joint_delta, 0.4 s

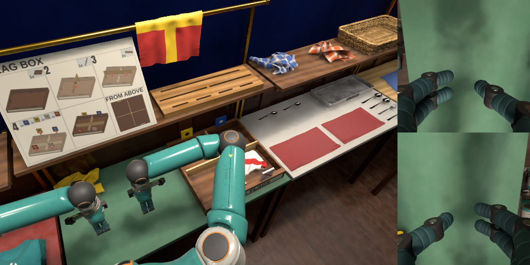R joints 98 65 -76 127 86 -82 -95, 404 -141 934, 14 1 -99, -99 0 -14, 25, tips 0 -22 145, 12 21 147, -12 21 146. L joints 101 42 -74 115 83 -88 -85, 406 17 934, 14 -1 -99, 99 0 14, 25, tips 0 22 145, 12 -20 147, -12 -21 146. Torso joints 452. Base. Camera -103 -75 1795, 61 -35 -71, -49 -87 2

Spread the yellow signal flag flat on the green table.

R499502500501500501499500t500500500i500500500m500499500 L501499500499500500500501t500500500i500500499m500500500 B500512500
